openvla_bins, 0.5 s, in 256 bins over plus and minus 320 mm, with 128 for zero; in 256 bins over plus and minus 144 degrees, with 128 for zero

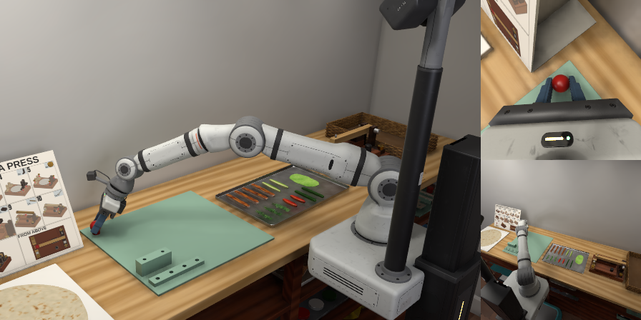R -443 203 1648, -53 81 26, -15 -40 90, 32. Base. Camera 890, 4 -92 -40

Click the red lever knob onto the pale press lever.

146 106 131 128 132 130 0 128 128 128
